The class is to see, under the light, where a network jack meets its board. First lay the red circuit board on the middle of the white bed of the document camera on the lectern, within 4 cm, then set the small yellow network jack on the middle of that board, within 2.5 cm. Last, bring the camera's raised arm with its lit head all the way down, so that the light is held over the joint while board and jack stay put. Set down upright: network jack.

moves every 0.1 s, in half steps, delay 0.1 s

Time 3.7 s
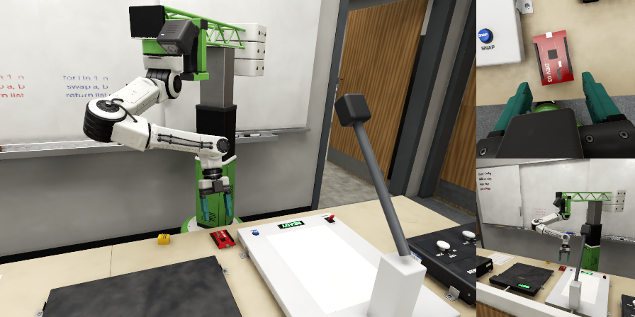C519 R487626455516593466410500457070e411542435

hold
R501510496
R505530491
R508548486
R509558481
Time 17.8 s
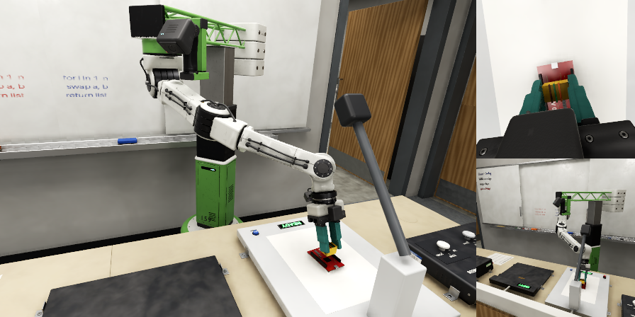C519 R568622412517593466411500455033e482543450

R500514500
R500528500
R500530500
R500520500500498500516
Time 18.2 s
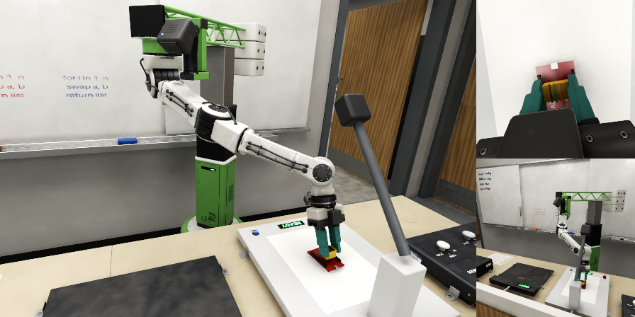C519 R568626411517593466411500455033e483544451

R500512500
hold
hold
hold
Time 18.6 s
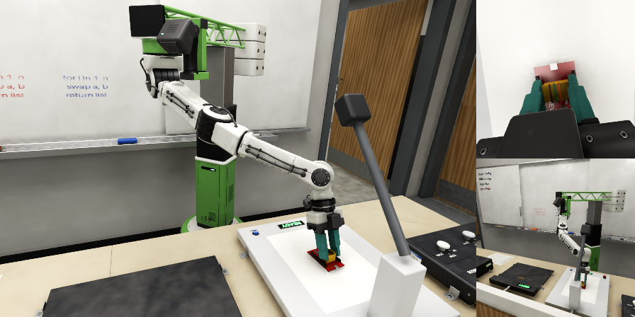C519 R568628411517593466411500454033e483546452

hold
hold
hold
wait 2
R499476501
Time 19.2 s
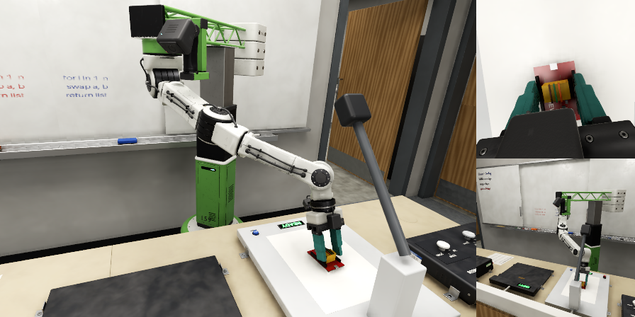C519 R568628411517593466411500454049e483546452

R496454502501502499500
R484440502511506491500
R473440502524510484500
R465440502528512479500e417496451
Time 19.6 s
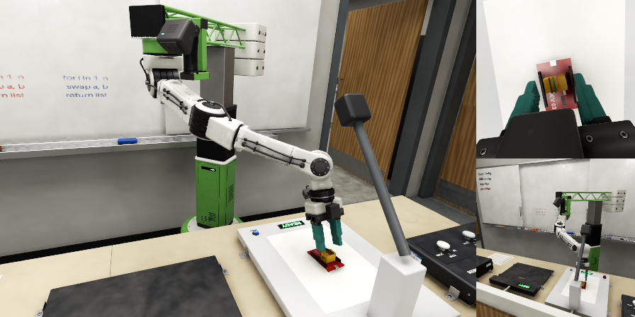C519 R566618412520594471410506457049e479542448

R462448505529512478500
R458456504531512479500
R459458502531512479500
R465456499529512478500
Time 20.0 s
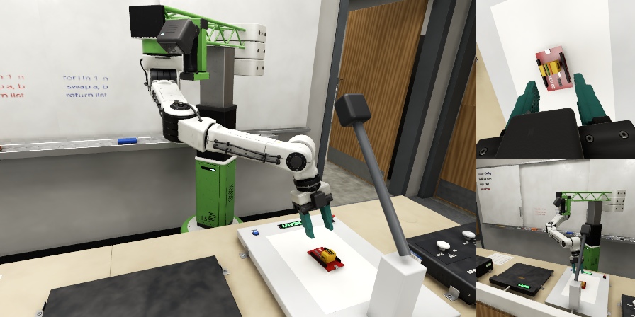C519 R557607413534593490409530471049e457543437

R472452498529512478500
R479450496531512479500
R484446496531512479500
R490446493529512478500
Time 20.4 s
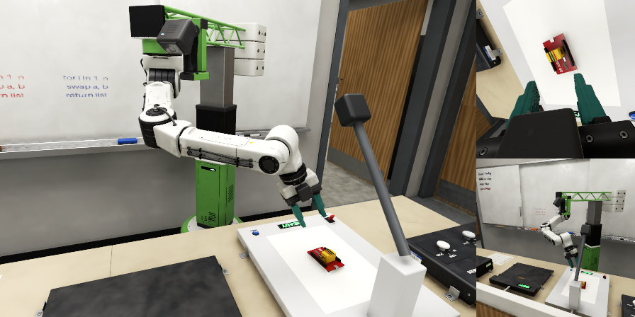C519 R552597412547588504413547485049e447545436

R494444492529512478500
R497444492529512478500
R500444492529512478500
R501444490529512478500
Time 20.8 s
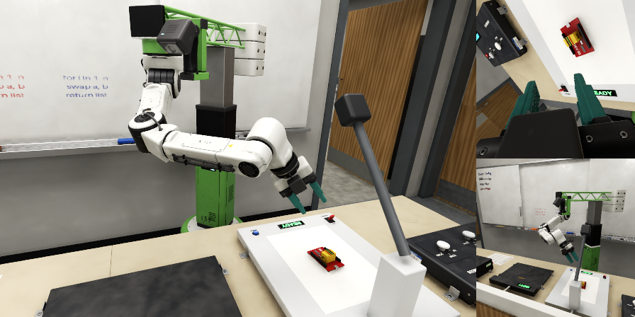C519 R551585411562577517422562505049e441549435

R504442490529512478500
R504440490529512478500
R505440489529512478500
R507440487529512478500
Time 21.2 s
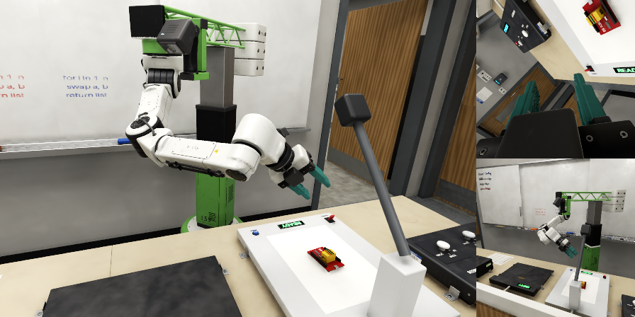C519 R552571408576559527435571528049e439553436

R510440487529512478500
R510438487529512478500
R509436484529512478500
R509432481529512478500
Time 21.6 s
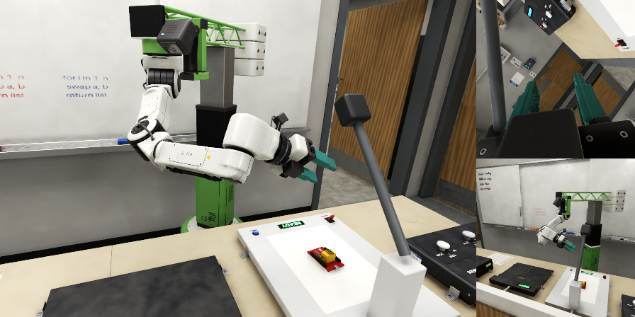C519 R553560405586542530449572546049e440555437

R511432483528512479500
R511430483528512479500
R509430481528512479500
R508440483519508485500
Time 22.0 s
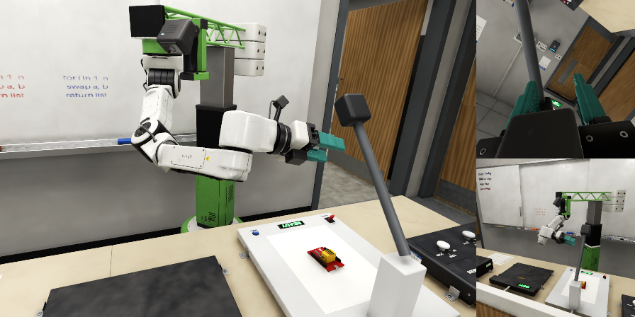C519 R556543401594519529466566567049e443556438

R507454487510504493500
R504472496504502496500
hold
R500500500
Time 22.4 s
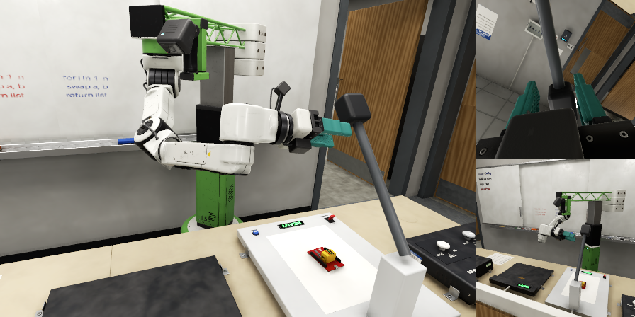C519 R557537399595514528470564571049e444554438

hold
R503500503
R521502507
R544506514
R568508521
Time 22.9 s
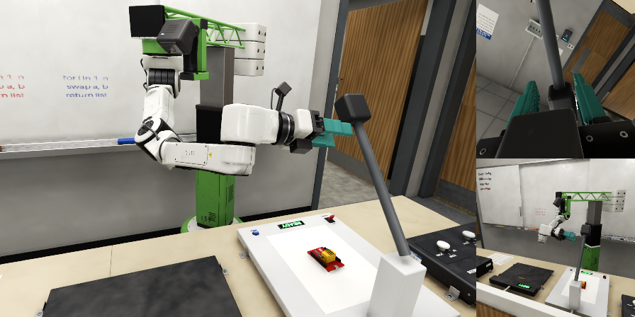C519 R560537400595514528470564571049e448554438

R578510522
R567508519
R544506514
R520502508
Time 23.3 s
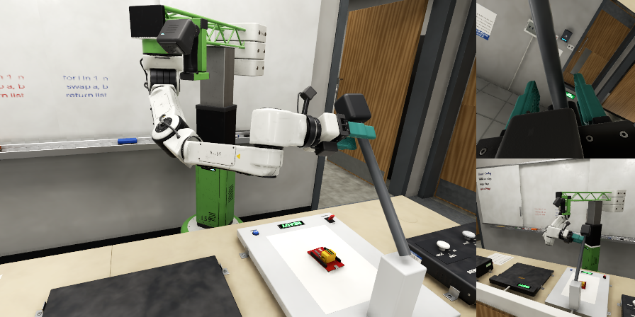C519 R574539404595514528470564571049e458552441

hold
hold
R500500500500500500497
hold
hold
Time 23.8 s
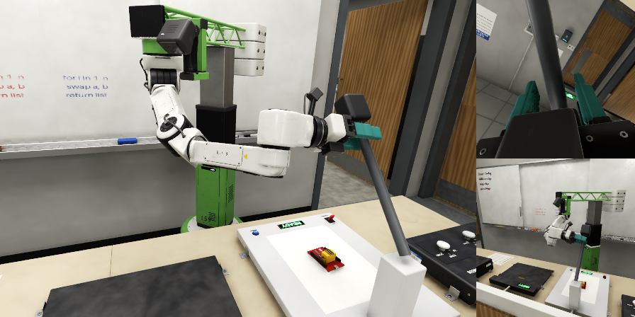C519 R576540404595514527470564571049e459552441

hold
R500498500500500500497
R500498500500500500497
hold
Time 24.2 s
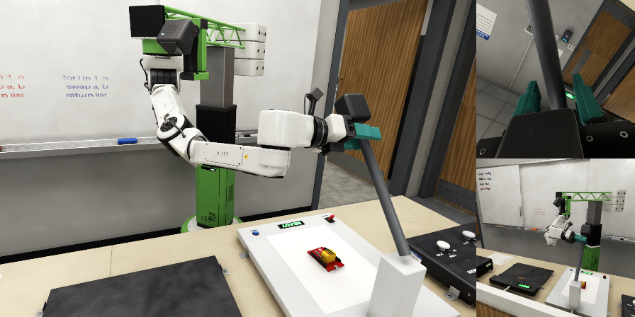C519 R576540404595514528470564571045e459552441

R499500501500500500497
hold
R500500500500500500497
hold
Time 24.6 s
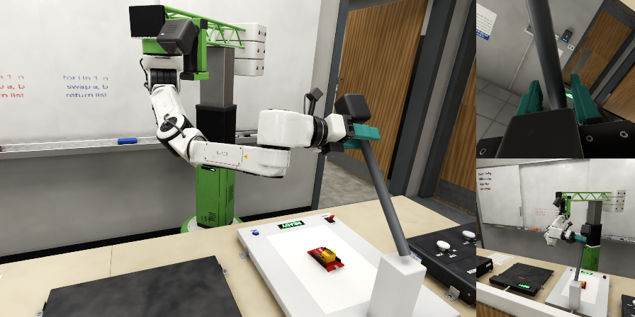C519 R576540404595514528470564571040e459552441

R500498500500500500497
hold
R500498500500500500497
hold
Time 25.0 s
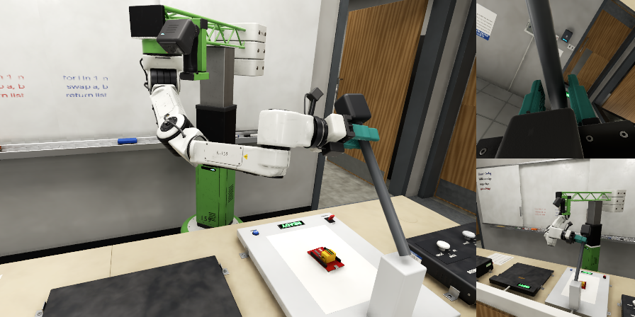C519 R576540404595514528470564571031e459551441

R499500501500500500497
R499500501
R500500500500500500497
hold
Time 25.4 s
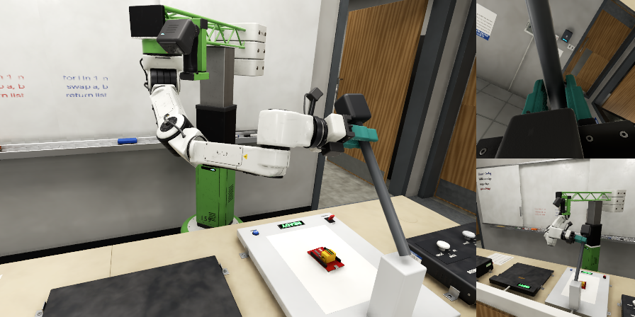C519 R575540404595514528470564571028e459552441

R501498501500500500497
hold
R500498500500502500497
hold
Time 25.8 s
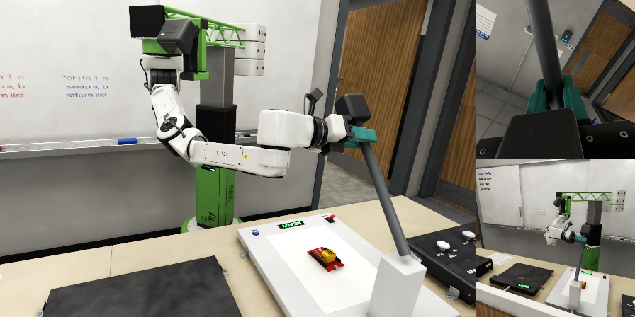C519 R576540404595514528470564571022e459552441

R500496500500500500497
hold
hold
R497504509496498499500
R493514519489496497500
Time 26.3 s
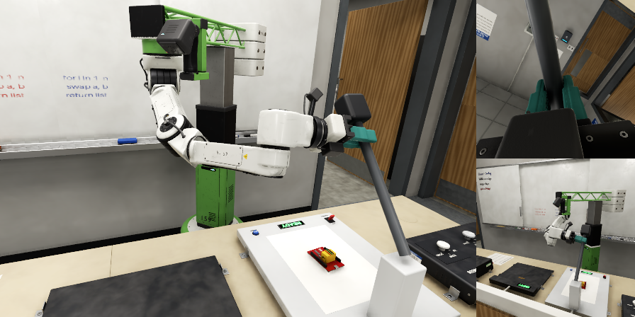C519 R576540404595514527470565570022e459552441

R489530531479494499500
R485542539473492499500
R483552544467490499500
R483560544465490499497
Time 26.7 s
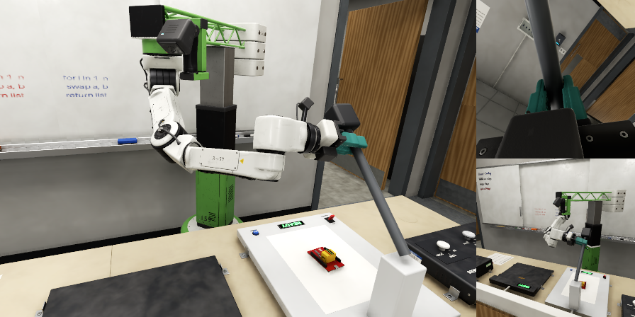C519 R573548412594519529468577555022e452559442

R484564543463492501500
R485566539463492501500
R488570533463492501500
R489570529463492501500
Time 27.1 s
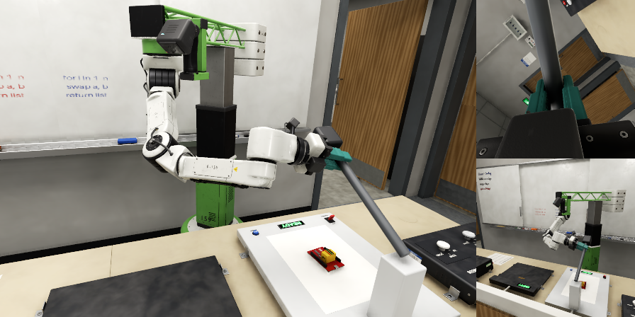C519 R570562420592526528465589531021e446567444

R491574524465494502500
R492574520465496502500
R495572514465496502500
R496568510469496504500
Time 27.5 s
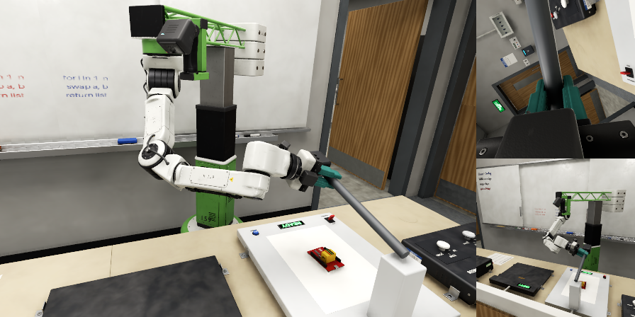C519 R568576424591533524464593508022e443573447

R497556506475498503500
R499542504480500503500
R500528503487500502500
R500522503490500502500
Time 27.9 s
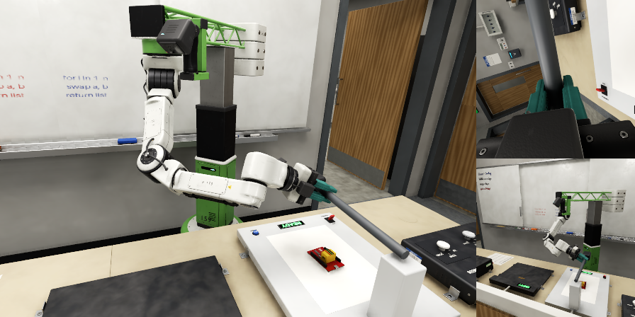C519 R567587425591538518463592491021e440577449

R500518500493500502500
R500514500494498503500
R500510500
R501506501499500501500
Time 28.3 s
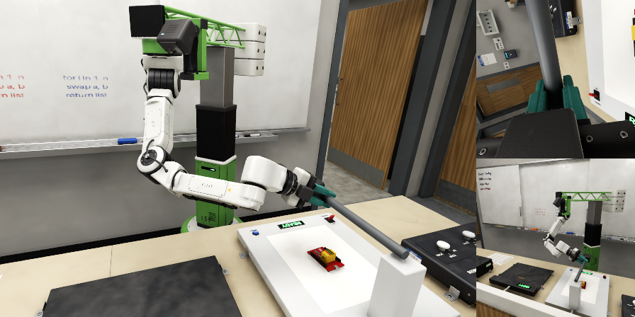C519 R567590425590539517463592486022e440578450

hold
hold
R500506500499500501533
hold
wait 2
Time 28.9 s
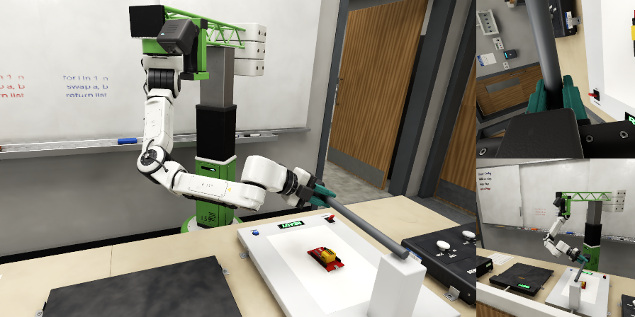C519 R567590425590539516463592486023e440578450

R501500501
hold
hold
hold
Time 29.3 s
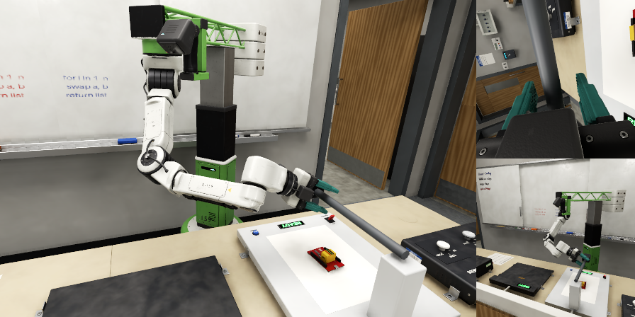C519 R567591425590540516462591485055e440578450

R497498500
R486492498
R467486494
R446474490
R430464486
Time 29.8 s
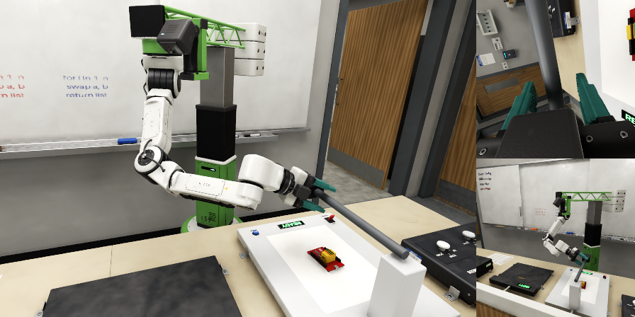C519 R563589424590540516462591485055e434579450

R422454484
R420450485
R425448486
R432450488
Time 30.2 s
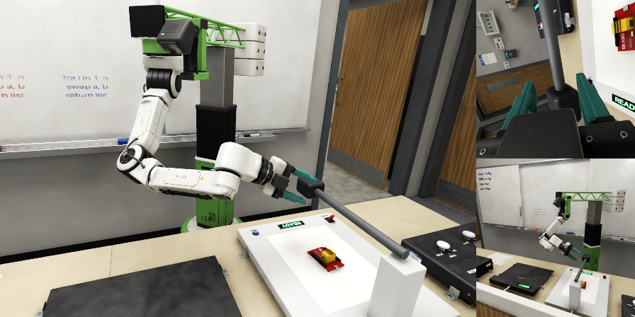C519 R548581422590540516462591485055e424577449

R447460491
R464474494
R483486498
hold
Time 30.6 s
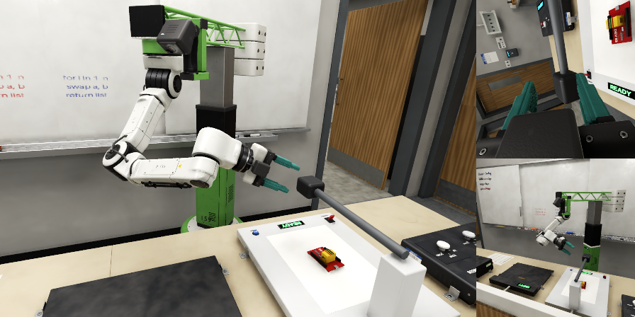C519 R537572420590540516462591485055e415575448

hold
R500500500
hold
hold
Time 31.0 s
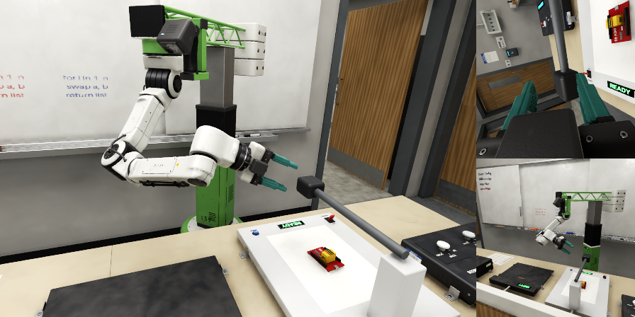C519 R536572420590540516462591485055e415575448

hold
hold
hold
hold
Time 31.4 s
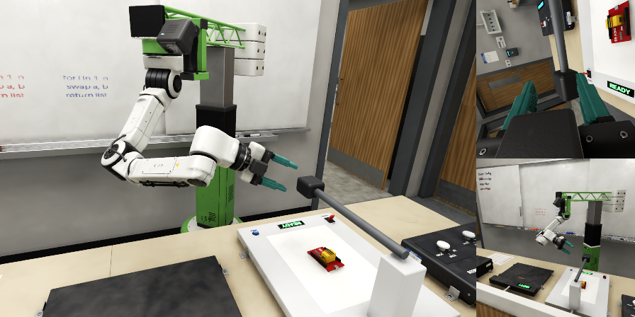C519 R536572420590540516462591485055e415575448

done
